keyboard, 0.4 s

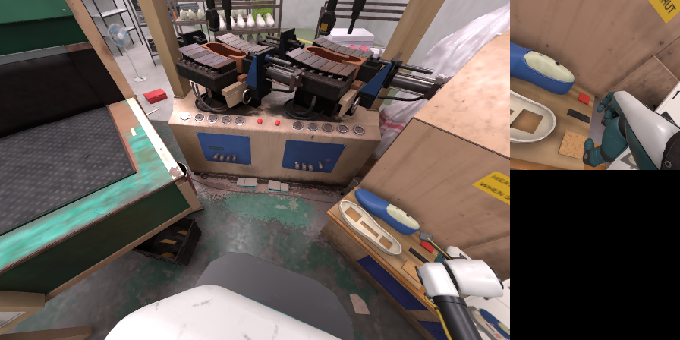R 607 659 126, 7 100 4, 88 -8 46, 36, tips 15 12 112, 15 82 113, 6 43 74, -10 40 66, -22 39 60. Base. Head 19 50. Camera 1478, -1 78 63, 100 1 0

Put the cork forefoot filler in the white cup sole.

> a12 f17 s17 k2 q8 j3
